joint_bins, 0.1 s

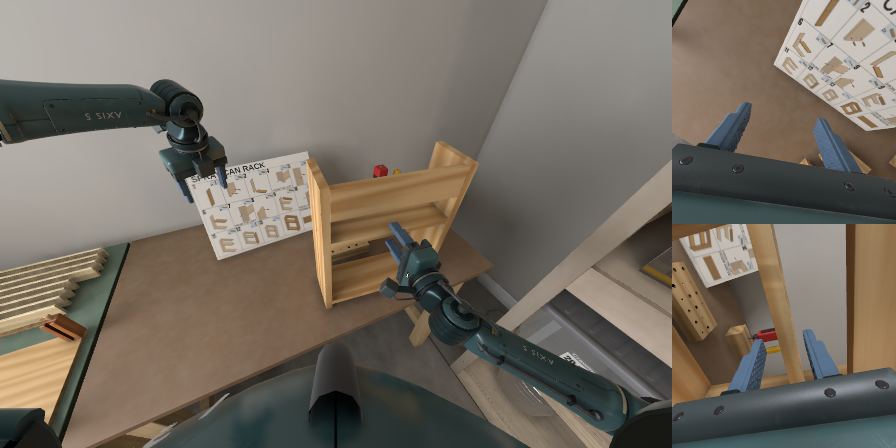R joints 12 46 -49 126 -45 -42 -9, 480 -134 265, 96 29 -1, 1 1 100, 45. L joints 115 40 -122 79 -84 78 -97, 579 317 328, 18 20 -96, 74 -67 0, 75. Torso joints 480. Base. Head 0 42. Camera 113 0 635, 74 0 -67, 0 -100 0

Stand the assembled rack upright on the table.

121 132 129 133 123 127 131 104 128 128 128 128 128 128 128 173 128 128 128 128 128 128
